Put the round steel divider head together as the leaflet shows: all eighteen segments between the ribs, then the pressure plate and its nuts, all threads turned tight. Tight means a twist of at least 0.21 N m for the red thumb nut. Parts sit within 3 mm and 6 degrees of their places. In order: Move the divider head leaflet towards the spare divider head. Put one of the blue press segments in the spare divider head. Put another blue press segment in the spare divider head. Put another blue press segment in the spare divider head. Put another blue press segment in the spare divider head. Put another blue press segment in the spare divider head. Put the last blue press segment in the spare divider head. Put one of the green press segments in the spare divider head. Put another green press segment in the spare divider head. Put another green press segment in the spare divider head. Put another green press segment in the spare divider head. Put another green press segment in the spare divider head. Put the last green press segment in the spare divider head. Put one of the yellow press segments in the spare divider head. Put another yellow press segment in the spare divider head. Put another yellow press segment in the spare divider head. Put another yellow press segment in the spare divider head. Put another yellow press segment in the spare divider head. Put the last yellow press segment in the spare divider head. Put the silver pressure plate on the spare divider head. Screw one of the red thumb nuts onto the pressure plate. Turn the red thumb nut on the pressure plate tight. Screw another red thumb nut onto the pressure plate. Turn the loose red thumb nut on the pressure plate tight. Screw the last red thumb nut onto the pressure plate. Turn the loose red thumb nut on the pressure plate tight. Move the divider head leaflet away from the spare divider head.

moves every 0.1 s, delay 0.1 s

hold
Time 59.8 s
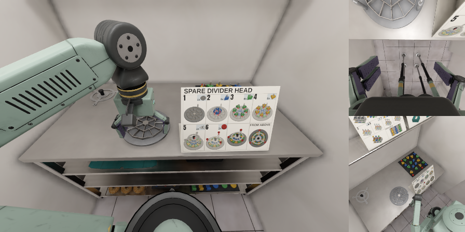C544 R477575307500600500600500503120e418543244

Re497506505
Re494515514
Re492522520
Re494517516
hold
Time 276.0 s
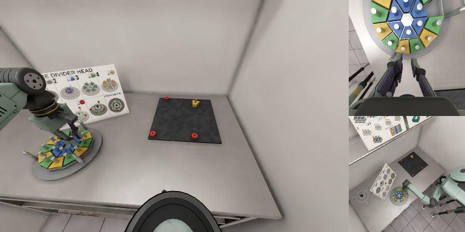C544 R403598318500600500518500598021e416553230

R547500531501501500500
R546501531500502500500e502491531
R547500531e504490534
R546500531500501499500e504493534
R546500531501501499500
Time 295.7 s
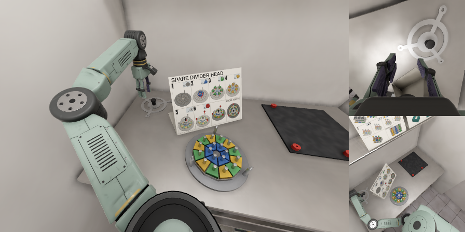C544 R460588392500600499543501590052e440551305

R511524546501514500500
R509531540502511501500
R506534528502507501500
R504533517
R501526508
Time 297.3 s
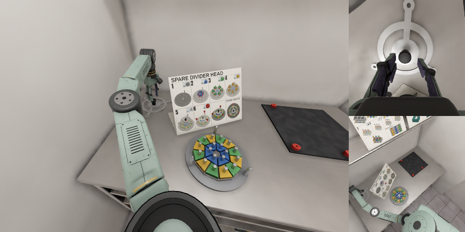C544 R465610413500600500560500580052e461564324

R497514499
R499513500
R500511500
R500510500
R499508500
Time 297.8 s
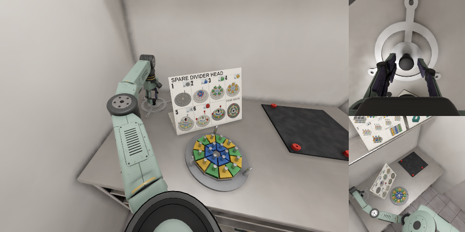C544 R464617412500600500560500580052e458567323

R499506500
R500503500
hold
hold
R500500500500500500460
R500500500500500500460
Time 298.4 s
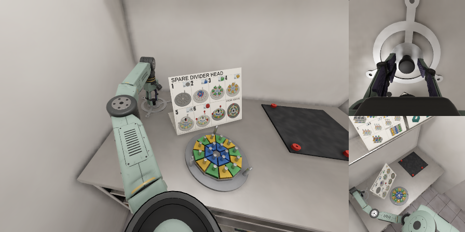C544 R463619412500600500560500580052e458568323

R500500500500500500460
R500500500500500500460
R500500500500500500462
hold
hold
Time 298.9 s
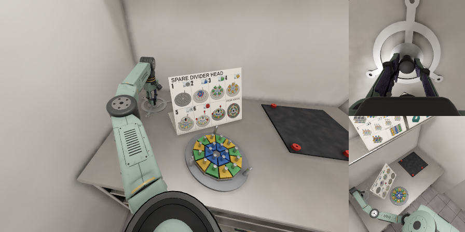C544 R463619412500600500560500580034e458568323

hold
hold
hold
R500492500
R500482498
R497469490
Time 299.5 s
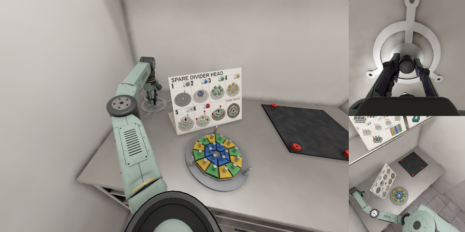C544 R463619412500600500560500580034e458568323

R492463480500501500500
R488465469500502500500
R487474461500503500500
R486480455500504499500
R486483452499504499500
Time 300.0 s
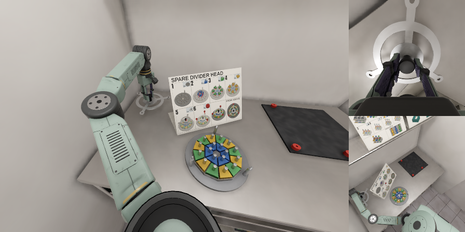C544 R459602398499600501563500578034e441558308

R486487451498505499500
R488490451498505500500
R490491451499506500500
R491492449499507499500
R494494450499507499500
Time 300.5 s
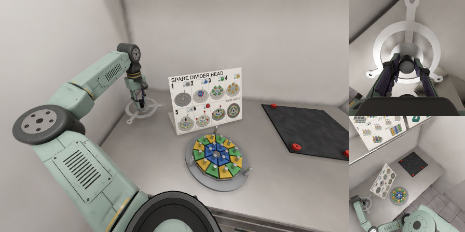C544 R453597375499600501569500572034e427556290

R496495449499508500500
R499496448499509500500e483498456
R502497449499510499500e488490454
R506498449499511499500e491489454
R511498450499512499500e493496460
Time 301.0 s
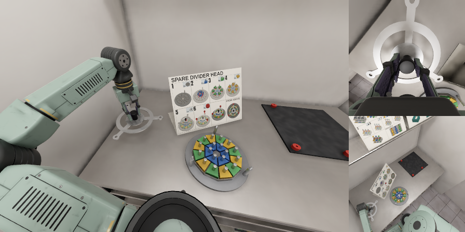C544 R451595348499600501579500561034e417554266

R517500451499513499500e494502465
R522500454499514500500
R528499458499514500500
R534499462499514499500
R540500468499514499500
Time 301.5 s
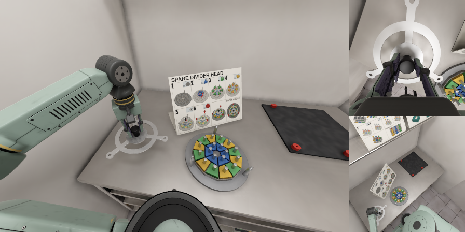C544 R463594321499600501592500538034e414554248

R543500474499513499500
R547499478499513500500e504490518
R549499482499512499500e507486524
R550499488499511499500e510486534
R551500492499510499500e512490544
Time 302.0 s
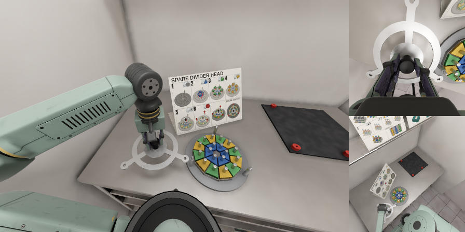C544 R484594310499600501598501518034e416550254

R552499495500509499500
R552499497500508499500
R553499500500507499500e527494560
R553499502500507499500e532501564
R552500504500506499500e537504562
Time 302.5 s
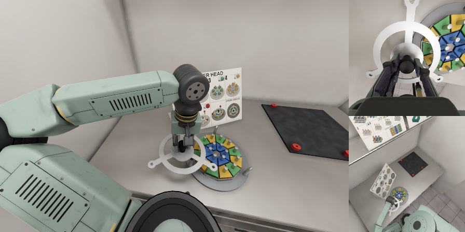C544 R511594308499600500600501503034e426543280

R551499505500505499500e541502555
R552499506500505499500e545505553
R551499507500504499500e547506547
R545499507500503499500
R538499507500503499500
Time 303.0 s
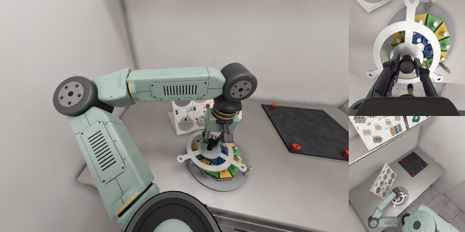C544 R538595311499600500600501494034e448545309

R525502505
R514504503
R505503501
hold
hold
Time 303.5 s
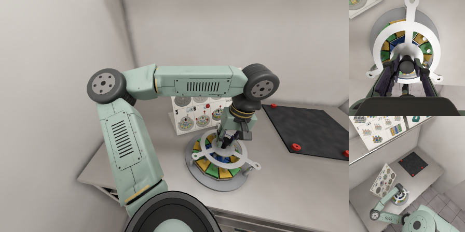C544 R550596313500600500600500491034e460544316

hold
R495499502
R491499503
hold
R498499501
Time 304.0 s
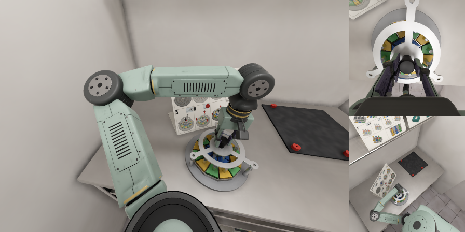C544 R547596314500600500600500491034e458545315

R500499500
hold
hold
R500501500
R500503500
R500504500
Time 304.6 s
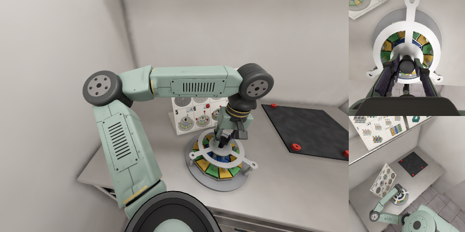C544 R547596314500600500600500491034e457545315

R500504500
R500504500
R500505500
R500507500
R500500500
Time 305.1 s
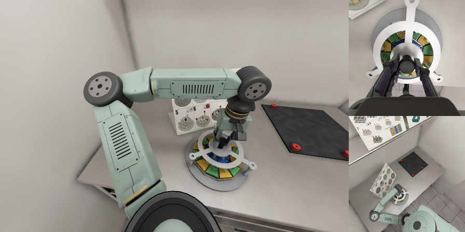C544 R547598314500600500600500491034e457546316

hold
hold
hold
hold
hold
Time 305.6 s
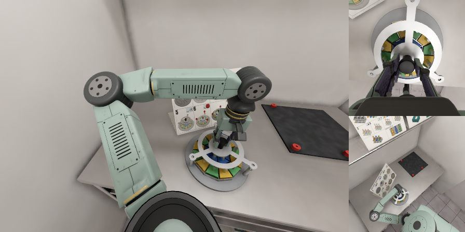C544 R547598314500600500600500491034e457546315

R501494500
R501490500
R500492500
R500497500
hold
hold
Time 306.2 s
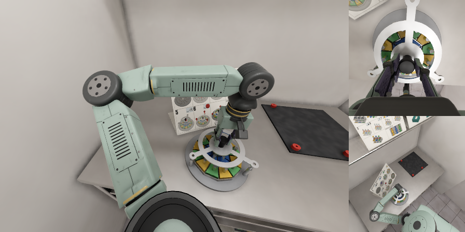C544 R547595314500600500600500491034e457545315

R500500500499501502500
R500501500499501503500
R500501500499500503500
hold
hold
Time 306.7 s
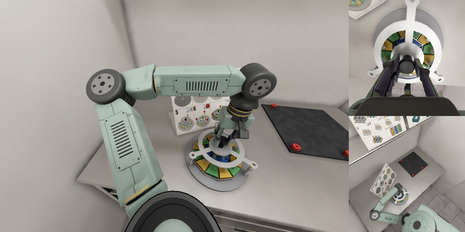C544 R547596314496600498599503490034e459544316

hold
R500501500
R500503500
R499504499
R499504499
R500504500
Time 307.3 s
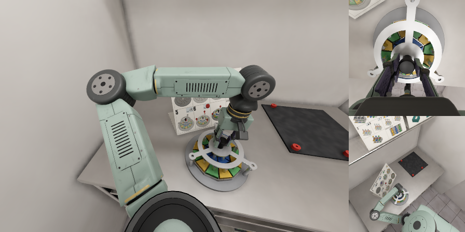C544 R547597313496600499599503490034e459545316

R500504501
R500505501
R500505501500500500500
R500504500
R500503500
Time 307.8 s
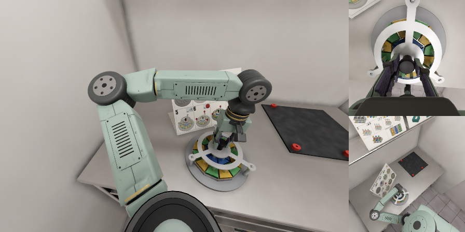C544 R547600314497600498599503490034e459546316

R500504500
R500505500500500500512
hold
hold
hold
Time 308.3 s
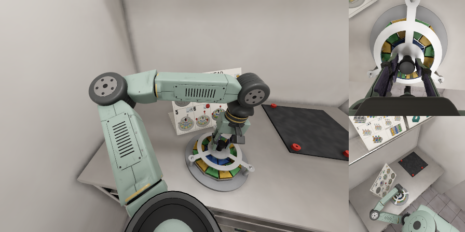C544 R547602314497600498599503490043e459547317

hold
hold
R500479500
R500462500
R500469499
hold
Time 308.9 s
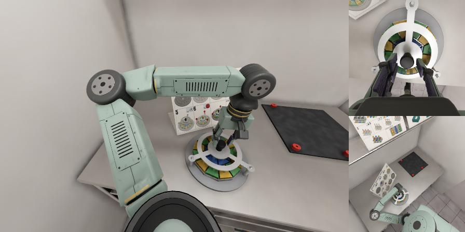C544 R547594314497600499599503490046e459544316

hold
hold
hold
B500498500
B500495499
B500491498
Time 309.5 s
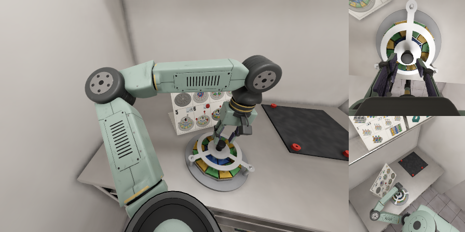C544 R547591314497600498599503490046e460543315

B499487497
B499483496
B499480495
B499477494
B498473494
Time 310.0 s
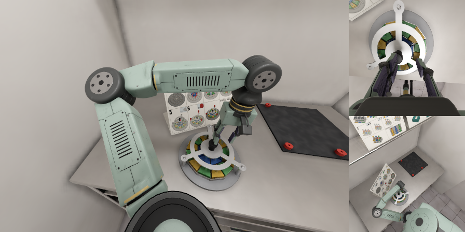C544 R547591314497600498599503490046e459543315

B498470493
B498468492
B499465492
B498462491
B498461491
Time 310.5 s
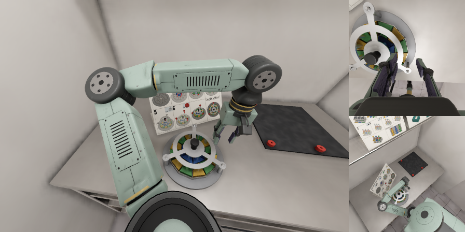C544 R547591314497600498599503490046e460543315

B498459490
B498457490
B497456490
B497456489
B497455489
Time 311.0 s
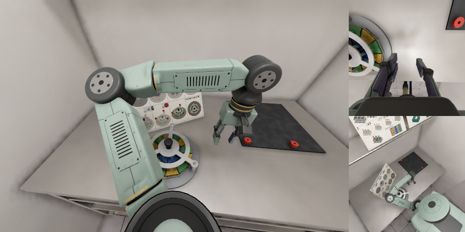C544 R547592313497600498599503490046e459543315

B498454489
B498453489
B498454489
B497456490
B497456490
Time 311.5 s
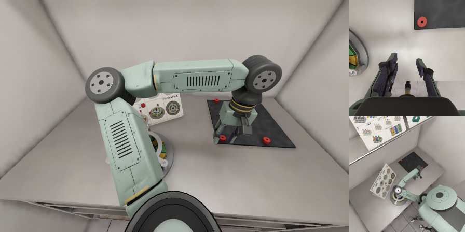C544 R547592313497600498599503490046e459543315

B498457490
B498459490
B498461491
B498463491
B498465492
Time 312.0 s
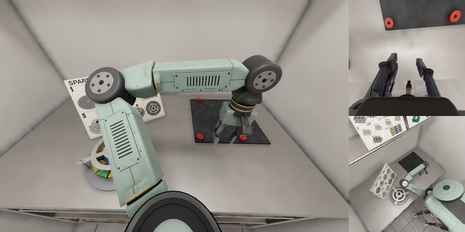C544 R547592313497600498599503490046e460543315

B498468492
B498470493
B499473494
B499477495
B499481495
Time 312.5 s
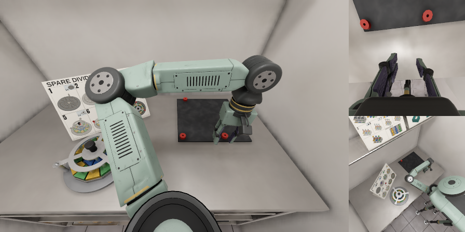C544 R547592314497600498599503490046e459543315

B499484496
B499487497
B500491498
B500495499
hold
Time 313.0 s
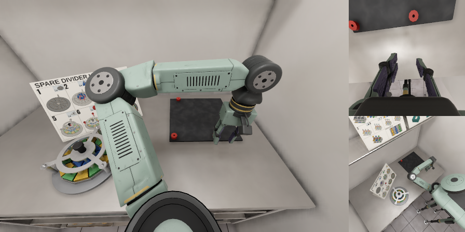C544 R547592314496600498599503490046e459543315

hold
hold
R501500507500494500500
R503500514501487500500
R505500521501478499500e504506505
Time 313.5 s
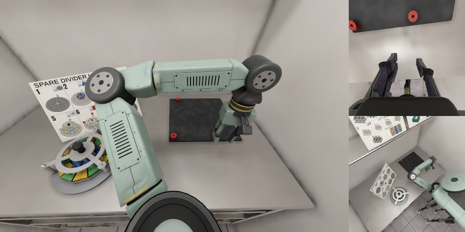C544 R547592314497600498600503493046e460543315

R506500526501470499500e505506506
R507502527501465499500e506503505
R506503526502463500497e507503505
R506506525502462500500e506502504
R506511526501462499500e505500502
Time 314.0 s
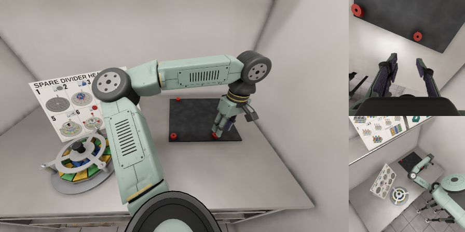C544 R550592327498600499589502546046e462544318

R506520527501464499500e505512508
R506529526502469499500e504520511
R505536520501478499500
R503536512501488499500
R501526505
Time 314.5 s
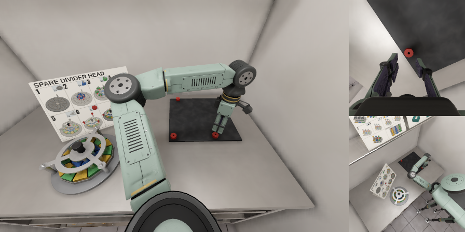C544 R553604340500600499548501588043e465550321

R500518501
R500509500
hold
hold
R500507499
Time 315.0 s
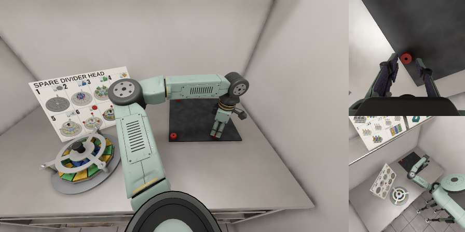C544 R553613342500600500545500589043e465554323

R500514499
R500517500
R500515500
R500512500
R500508499
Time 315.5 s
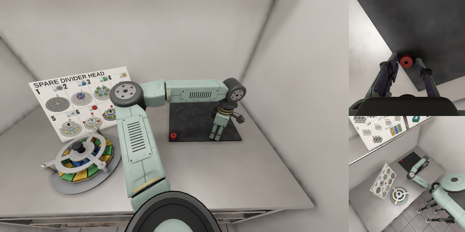C544 R553619341500600500545500589043e465557323

hold
hold
hold
R500500501500500500479
hold
R500500500
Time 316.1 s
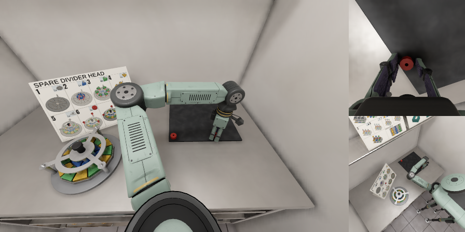C544 R553621341500600500545500589043e464558324

hold
hold
hold
hold
hold
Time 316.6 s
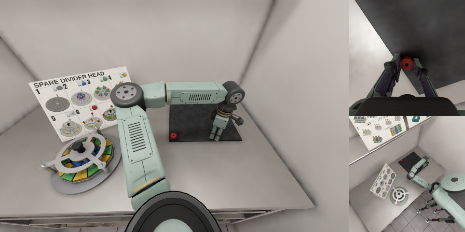C544 R553621341500600500546500589030e464558324

R500500500500500500490
hold
hold
hold
hold
R500490500500499500500
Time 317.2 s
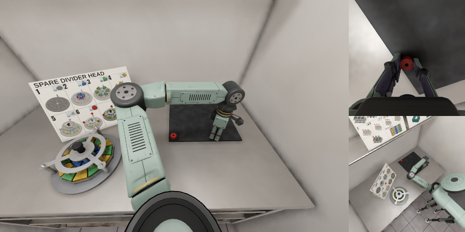C544 R553621341500600500546500589029e464558324

R498479499
R492465498500497500500
R485456496500494500500
R475454493500489500500
R466460491500484501500
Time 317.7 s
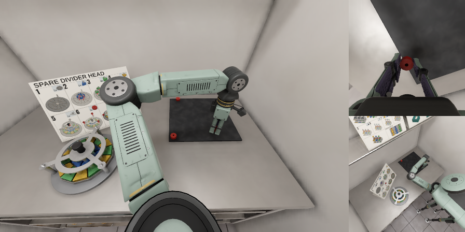C544 R549605340501600501539499592029e462551320

R458468489499477501500
R453475487499472500500e462494469
R448483485499467500500e459504468
R446489485499464500500e459502462
R448494487499463501500
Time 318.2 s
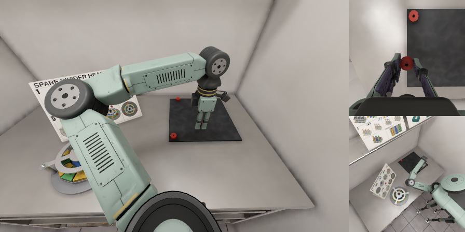C544 R525591333501600501492499600029e443545304

R449497487499461501500
R451499487499460501500
R453500487499461500500
R456500488499462500500
R457500488499461500500e483497452
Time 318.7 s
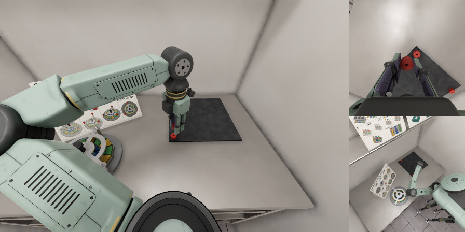C544 R499590326501600500429500571029e426543279

R457500488500461501500e484509460
R458500489500461501500e486509461
R459501489500461500500
R460500489499462500500
R459500489499462501500e494506463
